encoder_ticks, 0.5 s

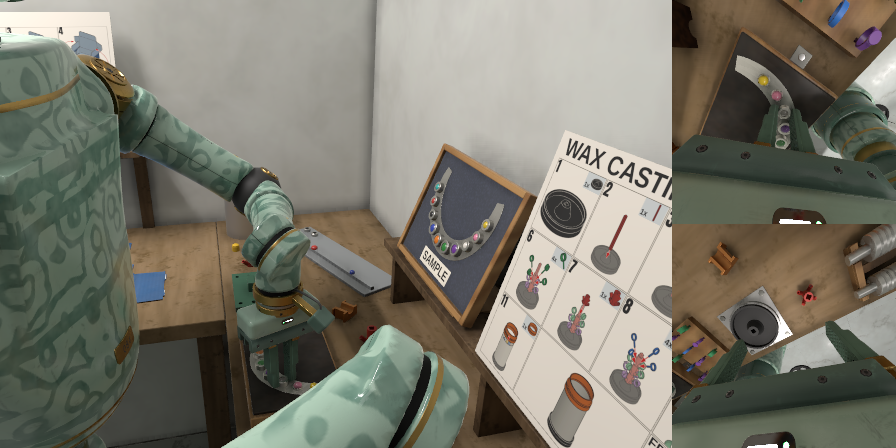R joints 61 59 -58 103 112 -116 81, 456 -342 962, 0 0 -100, -8 -100 0, 110. L joints 55 24 -78 112 95 -121 67, 349 58 872, 0 -1 -100, -84 -55 0, 17. Torso joints 366. Base. Camera 417 -593 1394, 2 92 -39, 100 -1 1
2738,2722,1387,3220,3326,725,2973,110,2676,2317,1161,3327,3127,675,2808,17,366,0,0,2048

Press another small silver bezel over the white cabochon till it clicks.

2739,2721,1387,3219,3326,724,2973,110,2675,2318,1164,3319,3127,680,2796,0,366,0,0,2048
